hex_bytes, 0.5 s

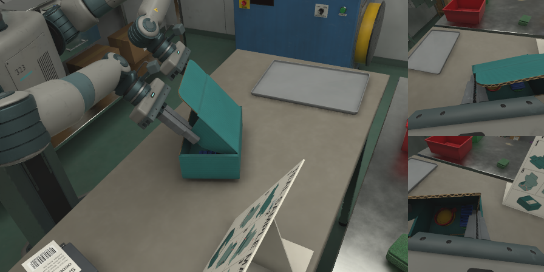R -85 594 719, 67 73 -14, -27 6 -96, 2. L -37 591 919, 66 74 -14, -16 -4 -99, 3. Base. Camera 1580, -6 64 77, 99 10 0

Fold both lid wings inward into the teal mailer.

8148647CE8088037FCD8682384A7B0800800800D72801801803
